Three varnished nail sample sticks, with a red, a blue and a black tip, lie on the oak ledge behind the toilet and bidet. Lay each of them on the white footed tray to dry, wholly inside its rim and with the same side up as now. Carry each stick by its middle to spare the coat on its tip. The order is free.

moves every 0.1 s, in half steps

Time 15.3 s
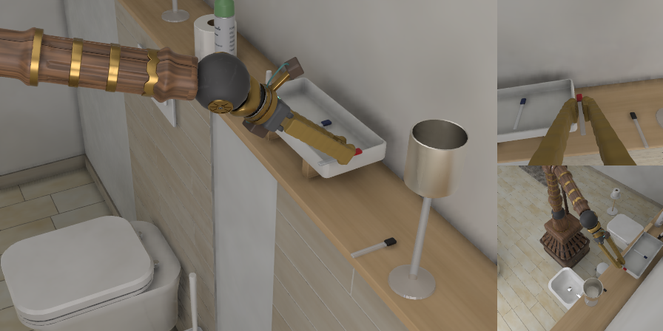C536 R544707543568564536547500412008

R487490604
R488500605
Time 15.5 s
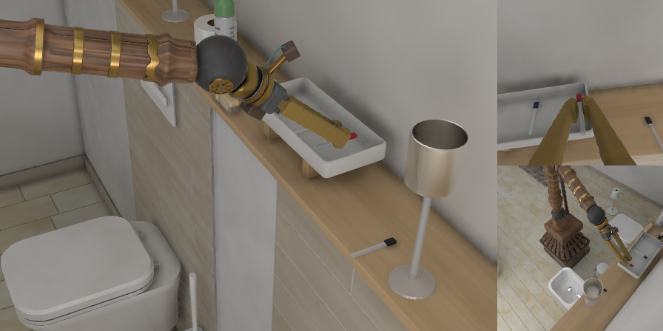C536 R543706555567565536547499412008

R488508605
R488516598
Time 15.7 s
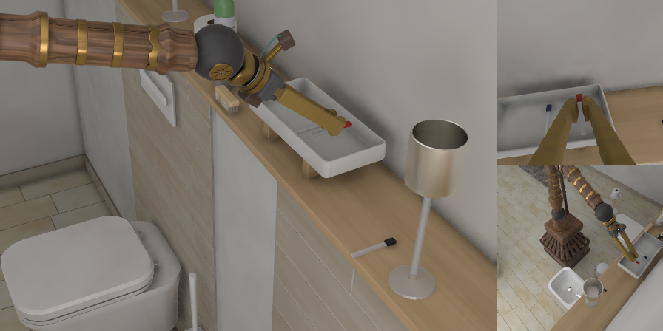C536 R541707566567565535547499412008

R489536567503496499500
R494552534
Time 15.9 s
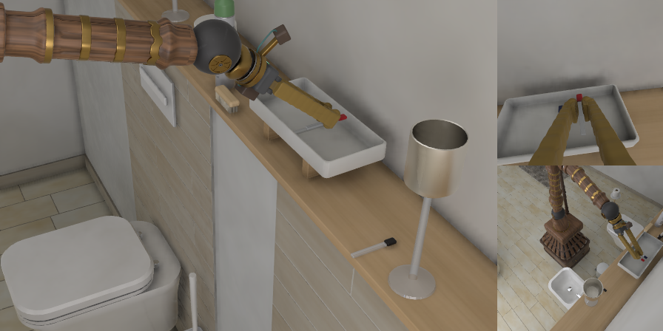C536 R540710574567564536547499412008

R498552513
R499540504
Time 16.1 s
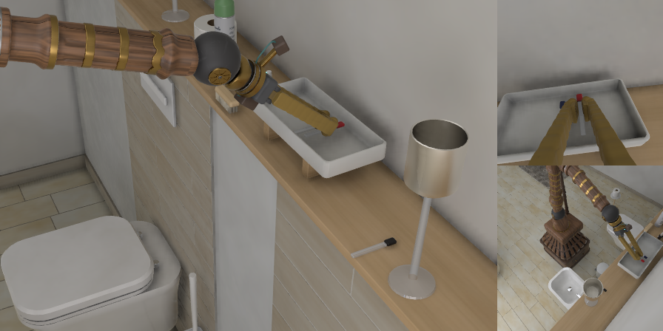C536 R540716576567564537548500412008

R500526500
R498514499500500500512
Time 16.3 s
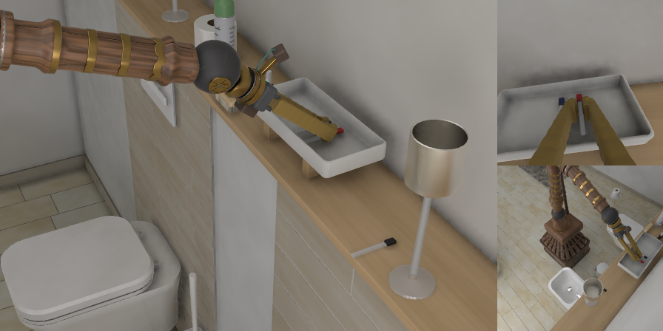C536 R540719576567564537548500412008

hold
hold
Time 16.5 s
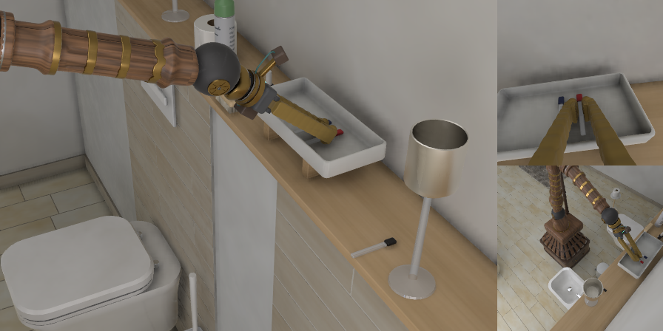C536 R540720576567564537548500412009

R500500500
hold
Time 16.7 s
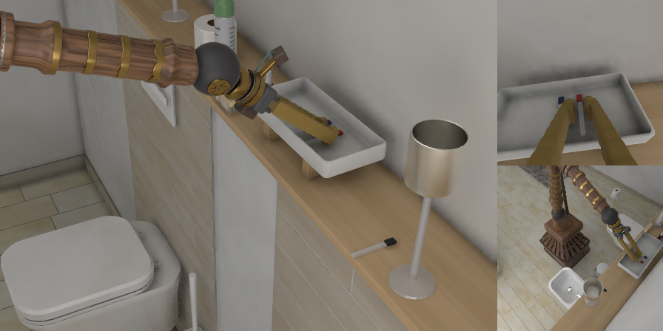C536 R540720576567564537548500412020

hold
hold
hold
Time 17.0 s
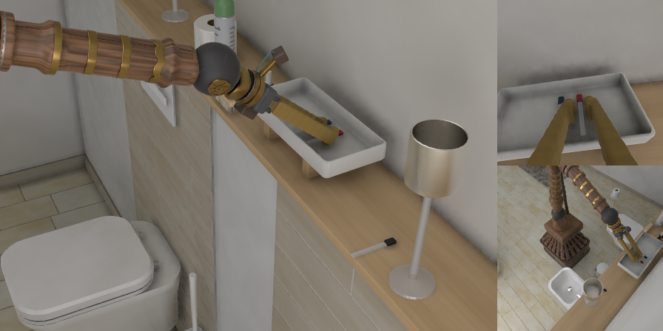C536 R540720576567564537548500412020

R503484492500500500504
R506468480
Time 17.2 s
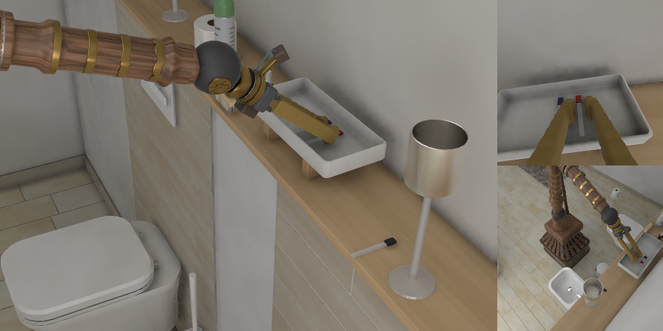C536 R540718574567564537548500412020

R511458457
R517456437
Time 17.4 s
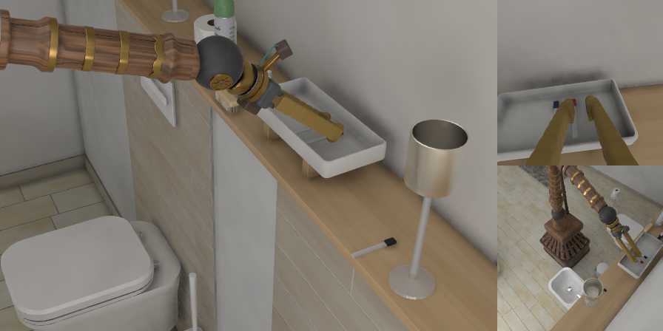C536 R542713569567564537548500412024

R522458419498500503500
R526462407497502505500
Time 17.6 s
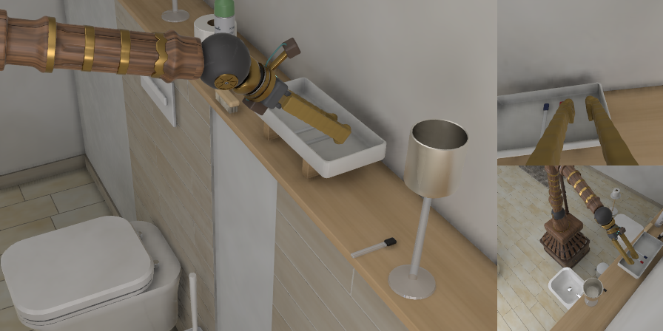C536 R544709560566565537549500413024

R527474401497502505500
R528488399497502505500
